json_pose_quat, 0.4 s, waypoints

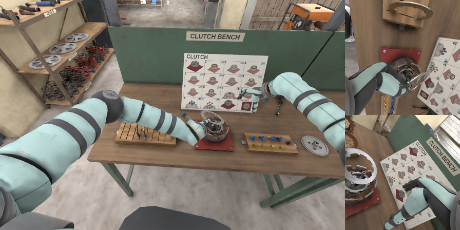R 643 -233 217, 0 0 -100, 83 56 0, 81, tips 13 -10 103, 18 89 104, 3 90 105. L 543 -66 166, 87 -49 -6, 5 -2 100, 0, tips 13 -33 104, 14 -43 105, 6 -38 53. Base. Head 11 47. Camera 75 14 703, 66 13 -74, 19 -98 0
{"right": {"position": [0.643, -0.233, 0.217], "rotation": [0.001, 0.471, 0.882, -0.001], "gripper": 0.081, "thumb": [0.013, -0.010, 0.103], "index": [0.018, 0.089, 0.104], "middle": [0.003, 0.090, 0.105]}, "left": {"position": [0.543, -0.066, 0.166], "rotation": [0.592, 0.627, 0.370, 0.346], "gripper": 0.000, "thumb": [0.013, -0.033, 0.104], "index": [0.014, -0.043, 0.105], "middle": [0.006, -0.038, 0.053]}, "base": [0.000, 0.000, 0.000], "head": [0.189, 0.826]}

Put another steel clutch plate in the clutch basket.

{"left": {"position": [0.544, -0.077, 0.137], "rotation": [0.649, 0.620, 0.305, 0.318], "thumb": [0.015, -0.043, 0.101], "index": [0.015, -0.034, 0.101], "middle": [0.006, -0.037, 0.053]}, "head": [0.188, 0.825]}
